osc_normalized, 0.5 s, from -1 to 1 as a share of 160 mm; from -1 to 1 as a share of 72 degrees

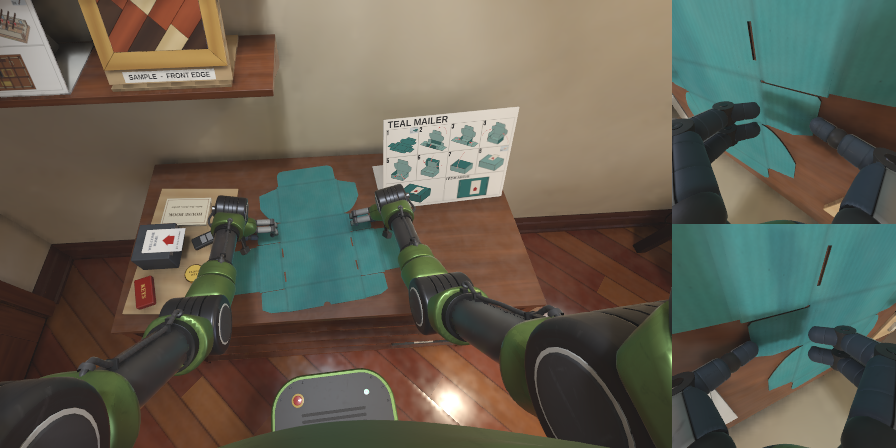R 633 -154 19, 25 51 -82, -22 86 46, 49, tips 0 -35 130, 12 32 131, -12 32 131. L 615 160 19, 19 -48 -86, 3 88 -48, 49, tips 0 35 130, 12 -31 131, -12 -31 131. Base. Camera 99 -8 960, 49 -6 -87, -11 -99 0

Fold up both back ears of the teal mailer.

[-0.198, -0.050, 0.001, 0.003, 0.088, -0.044, 0.47, 0.000, 0.011, -0.004, 0.000, 0.000, 0.000, 0.000, 0.000, 0.000, -0.100, -0.050, 0.007, -0.004, 0.003, -0.043, 0.46, 0.000, -0.014, -0.004, 0.000, 0.000, 0.000, 0.000, 0.000, 0.000, 0.000, 0.000, 0.000]
